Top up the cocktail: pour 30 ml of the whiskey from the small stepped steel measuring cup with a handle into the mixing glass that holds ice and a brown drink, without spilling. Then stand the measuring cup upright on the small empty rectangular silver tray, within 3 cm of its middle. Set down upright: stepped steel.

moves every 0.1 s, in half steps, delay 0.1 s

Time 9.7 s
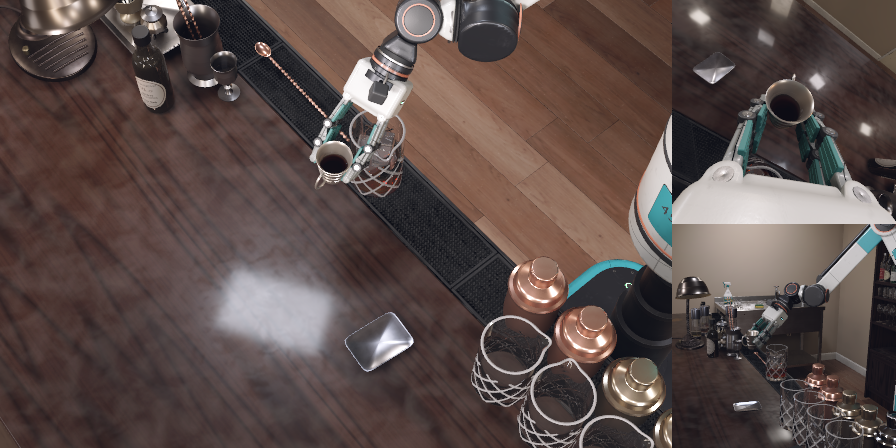C560 R496824467452572449417482553047e614707490

R538490596527494507500
R540494595527494507500
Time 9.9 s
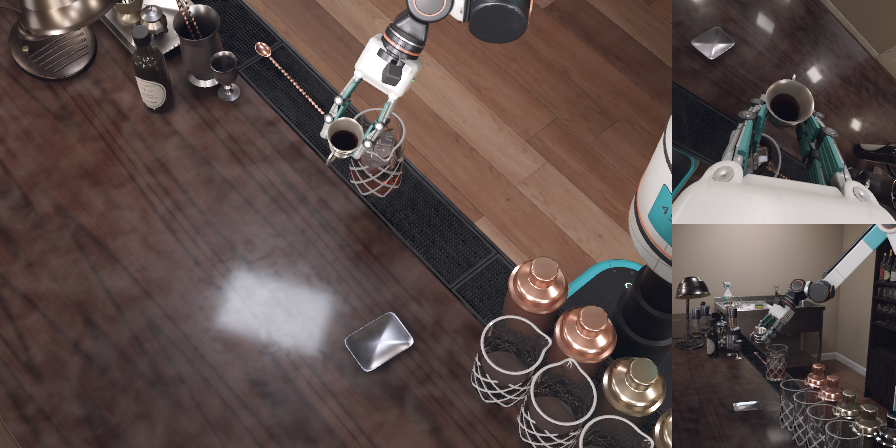C560 R500822478452575455416475548047e619704492

R535496586525494508500
R531498577520496507500
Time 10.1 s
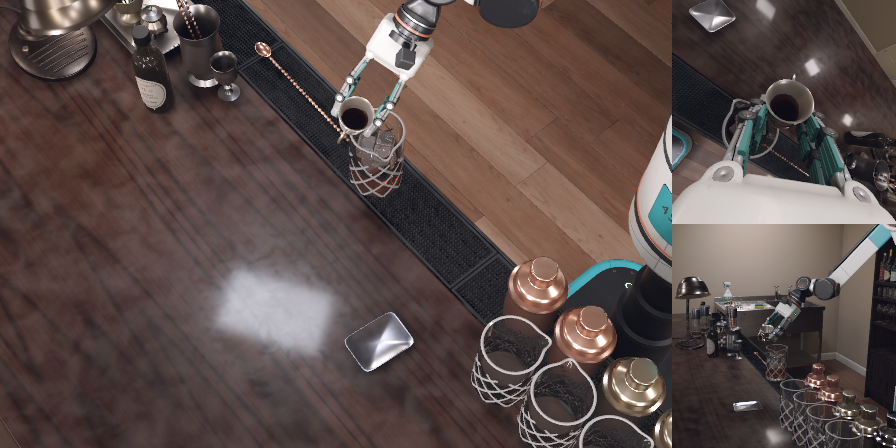C560 R504822488450578461416468544047e623702494

R524498560516498506500
R519498542512498505500
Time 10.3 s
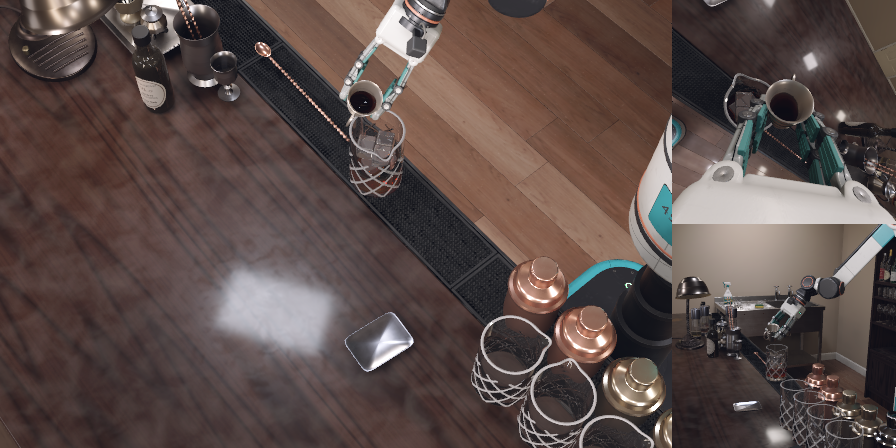C560 R506822496449579466416463540047e626701495

R512498522
R504498507504500501500
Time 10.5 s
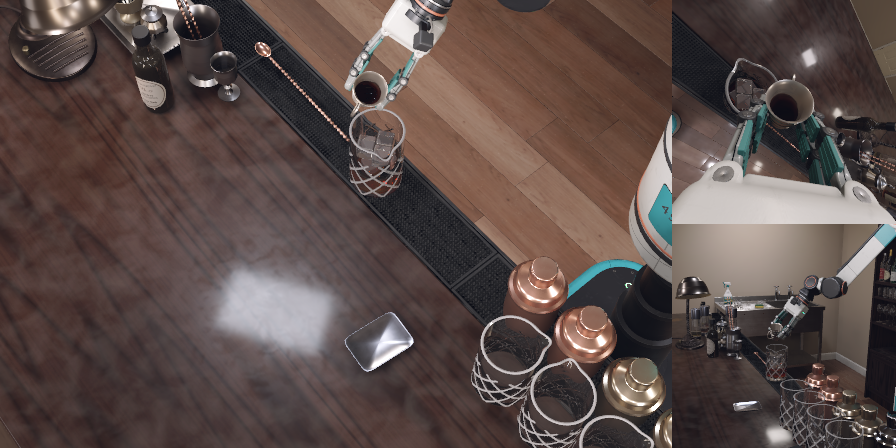C560 R508822500448579468416460538047e628701496

hold
R504496499500500500500
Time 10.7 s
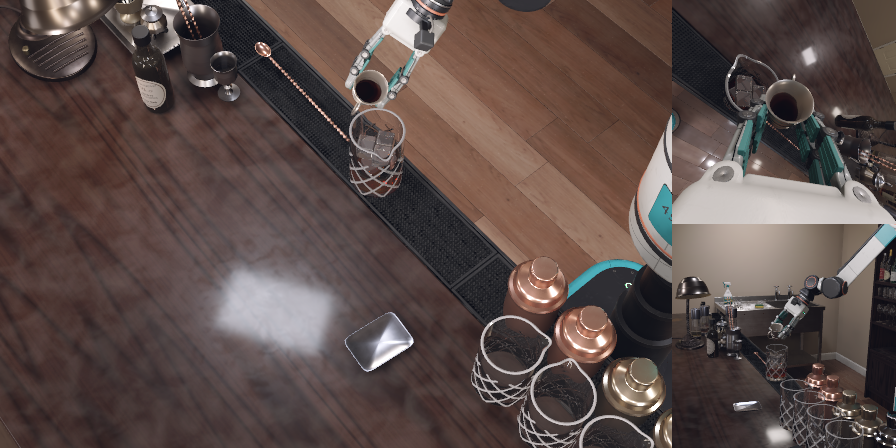C560 R508822500448579469417460537047e628701496

hold
hold
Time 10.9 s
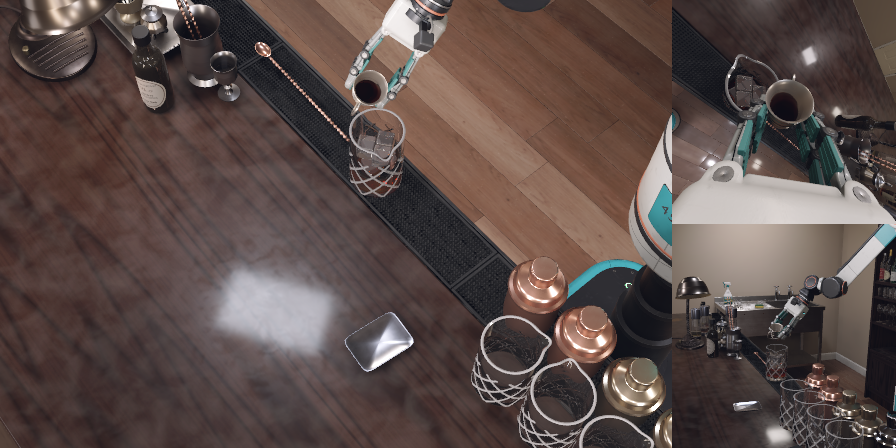C560 R508822500448579469416460537047e628701496

hold
hold
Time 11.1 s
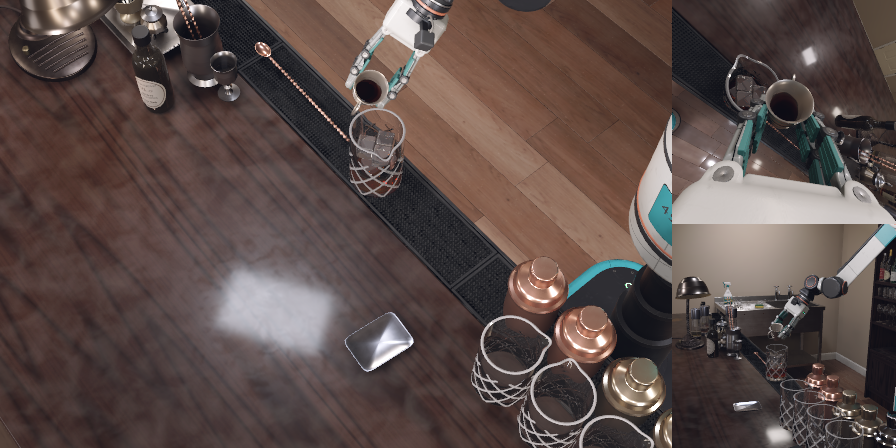C560 R508822500448579469416460537047e628701496

hold
hold
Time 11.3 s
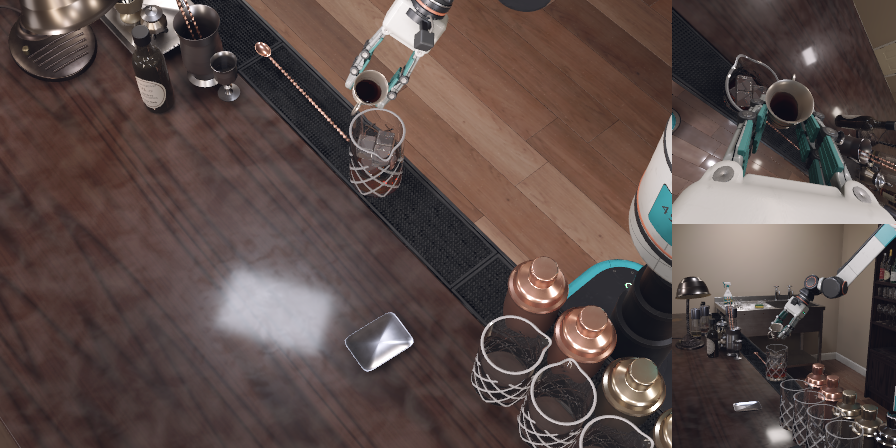C560 R508822500448579469416460538047e628701496

hold
hold
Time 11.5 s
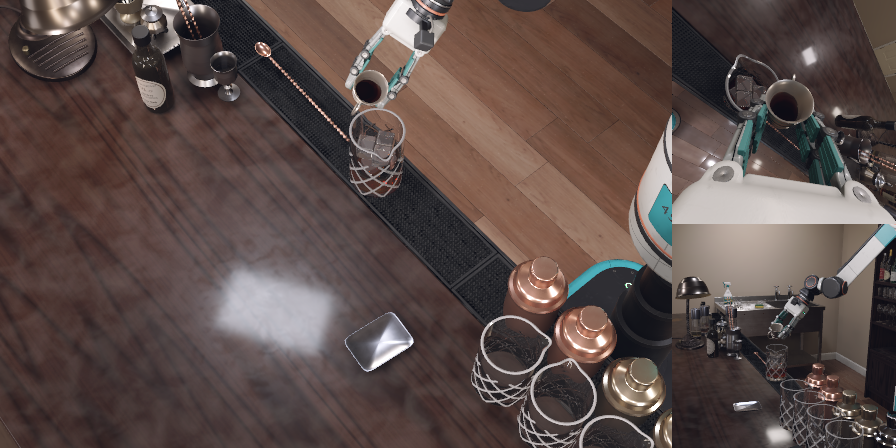C560 R508822500448579469416460538047e628701496

hold
hold
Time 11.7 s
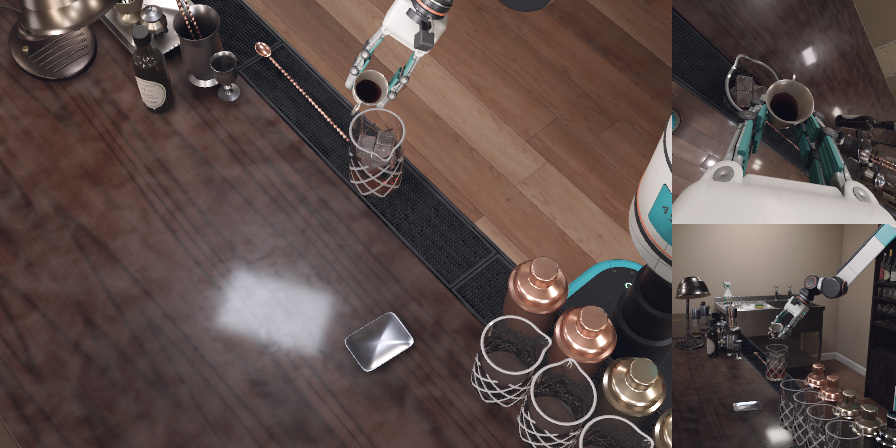C560 R508822500448579469416460538047e628701496

R502496501511500503500
R502496501520500507500
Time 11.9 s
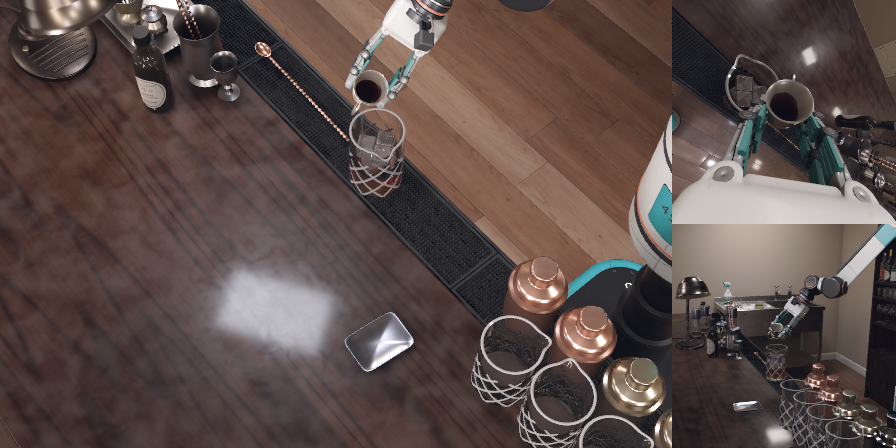C560 R508822500448580470417459537047e628701496

R504494499525500510500
R506494498525500510500
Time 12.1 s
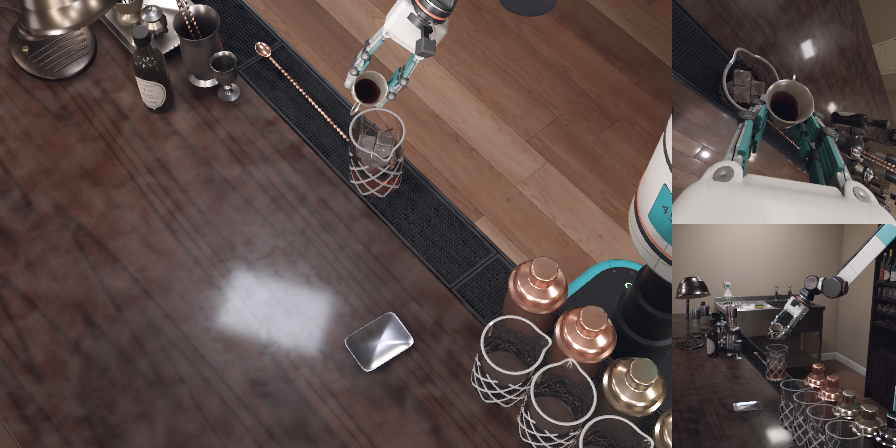C560 R508822500445580477418454533047e629700495

R506496498523500510500
R504498499523500510500
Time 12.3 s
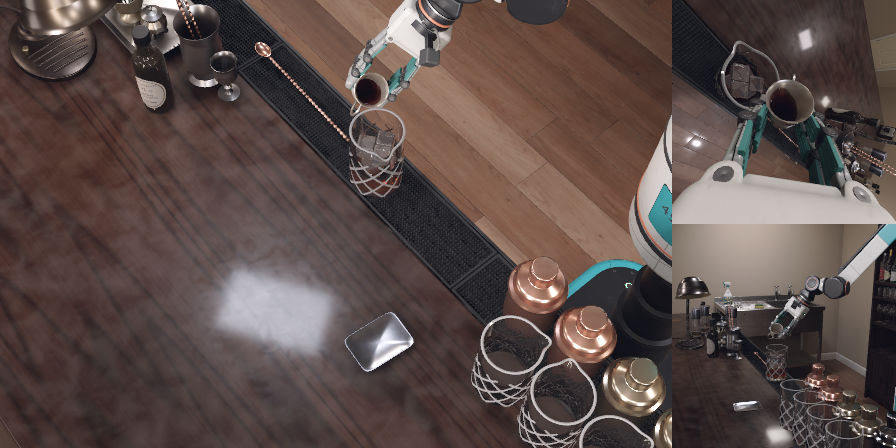C560 R508822500442580484420448528047e631699493

R504500499521500509500
R504502499519502508500
